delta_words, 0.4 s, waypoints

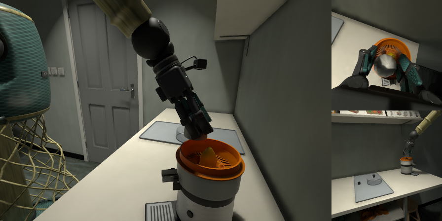R 87 127 342, 53 84 -12, -23 1 -97, 58. Base. Camera 1233, 1 26 96, 100 -2 0

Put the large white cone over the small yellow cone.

R left 4 down 4 near 7 cw 1 close 18 B500500500
